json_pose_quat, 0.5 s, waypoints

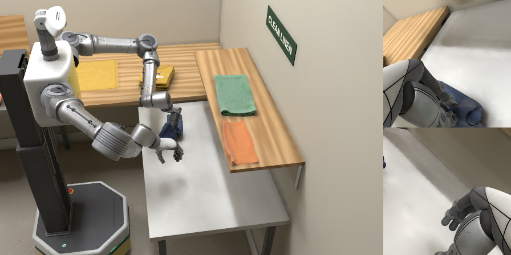R 510 -252 892, 5 2 -100, 96 26 5, 44, tips 14 20 134, 24 81 136, 7 81 135, -11 81 132. L 570 42 839, -6 -8 -100, -57 -82 10, 2, tips 16 -37 135, 26 -54 136, 6 -55 136, -11 -52 132. Base. Camera 411 -1580 2194, 11 76 -64, 99 -15 0
{"right": {"position": [0.510, -0.252, 0.892], "rotation": [0.013, 0.607, 0.794, 0.023], "gripper": 0.044, "thumb": [0.014, 0.020, 0.134], "index": [0.024, 0.081, 0.136], "middle": [0.007, 0.081, 0.135], "ring": [-0.011, 0.081, 0.132]}, "left": {"position": [0.570, 0.042, 0.839], "rotation": [0.046, 0.953, -0.300, -0.015], "gripper": 0.002, "thumb": [0.016, -0.037, 0.135], "index": [0.026, -0.054, 0.136], "middle": [0.006, -0.055, 0.136], "ring": [-0.011, -0.052, 0.132]}, "base": [0.000, 0.000, 0.000]}

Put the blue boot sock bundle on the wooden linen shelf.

{"right": {"rotation": [0.014, 0.613, 0.789, 0.022], "gripper": 0.045, "thumb": [0.013, 0.020, 0.134], "index": [0.025, 0.081, 0.135]}, "left": {"position": [0.571, 0.045, 0.852], "rotation": [0.048, 0.953, -0.300, -0.017], "gripper": 0.000, "thumb": [0.019, -0.062, 0.126], "index": [0.022, -0.041, 0.130], "middle": [0.006, -0.047, 0.132], "ring": [-0.011, -0.051, 0.131]}, "base": [0.000, 0.001, 0.000]}
